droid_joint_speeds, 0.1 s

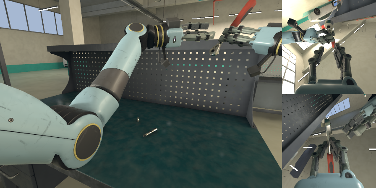R joints 61 -6 54 85 -56 -44, 751 11 424, 47 86 19, -82 36 44, 7. L joints 49 2 84 73 -62 -72, 691 63 433, 55 -83 9, 73 53 44, 33. Torso joints 422. Head 26 16. Camera 159 41 367, 87 42 -27, 44 -90 0

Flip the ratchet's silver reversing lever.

[0.28, -0.04, -0.05, -0.27, 0.17, 0.99, 1.00, -0.14, -0.10, 0.34, -0.26, 0.61, 0.42, 0.68, 0.000, 0.00, 0.00]
